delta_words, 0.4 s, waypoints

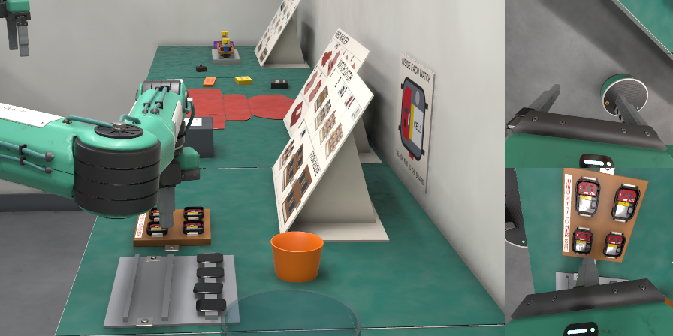R -147 489 1275, 0 100 0, 93 0 37, 0. L -578 296 1952, 0 100 0, 47 0 -88, 110. Base. Camera 537, 0 30 96, 100 0 0

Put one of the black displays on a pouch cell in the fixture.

R right 43 near 47 ccw 43 open 43 L near 1 tipaway 0 B500500500
